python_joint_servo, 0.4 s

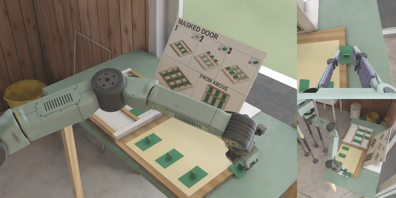R joints -1 103 103 62 104 86 -68, 904 -252 58, 45 27 -85, 17 -96 -22, 34. Torso joints 617. Camera 273 -821 854, 39 72 -58, 88 -48 -1
arm.servo_j([-0.016, 1.798, 1.802, 1.084, 1.818, 1.492, -1.191])
arm.gripper.move(0.034)
torso.move(0.617)

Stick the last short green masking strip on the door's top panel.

arm.servo_j([-0.013, 1.769, 1.824, 1.064, 1.840, 1.466, -1.189])
